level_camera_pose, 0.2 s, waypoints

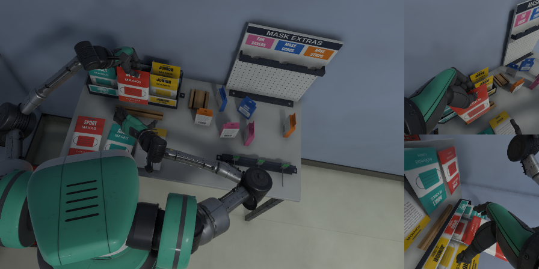R -101 1086 529, 12 57 82, -99 0 15, 96, tips 16 -19 120, 21 112 121, 4 114 121, -13 112 118, -27 105 101. L -102 937 629, 39 91 -12, -27 -1 -96, 0, tips 16 -40 124, 21 -53 125, 4 -50 125, -12 -47 121, -27 -49 110. Base. Camera 2043, 12 91 40, 99 -13 0
R475772382512557582401500515096t500500500i500500500m500500500r500500500l500500500 L474734407539591488473499404000t500500500i500500500m500500500r500500500l500500500 B500500500

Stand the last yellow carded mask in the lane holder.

R477775380511570571401500515096t499501500i500502499m500499501l499504497 L471724409543590503474516405000t502481492i499512495m500505497r501502499l500499500
